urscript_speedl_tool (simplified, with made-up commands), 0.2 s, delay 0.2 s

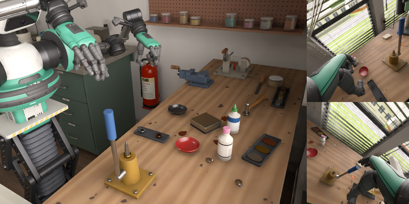R -193 248 690, 0 100 0, 82 0 -57, 96, tips 15 -12 123, 21 106 124, 4 106 125, -13 107 122, -28 104 102. L -41 345 968, -7 97 -21, -73 10 67, 29, tips 16 -15 109, 16 -75 108, 6 -44 74, -10 -40 66, -21 -39 60. Camera 680, -2 46 89, 100 5 0

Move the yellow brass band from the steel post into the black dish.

right: speedl(in_tool([0.000, 0.000, 0.000, 0.00, 0.00, 0.00]), a=5)
right: rq_move(0)
right: set_thumb([0.000, 0.000, 0.000])
right: set_index([0.000, 0.000, 0.000])
right: set_middle([0.000, 0.000, 0.000])
right: set_ring([0.000, 0.000, 0.000])
right: set_little([0.000, 0.000, 0.000])
left: speedl(in_tool([0.038, -0.034, 0.160, 0.01, 0.20, 0.09]), a=5)
left: rq_move(198)
left: set_thumb([-0.001, -0.014, -0.002])
left: set_index([0.001, 0.005, -0.005])
left: set_middle([0.000, 0.000, -0.005])
left: set_ring([0.000, 0.000, 0.000])
left: set_little([0.000, 0.000, 0.000])
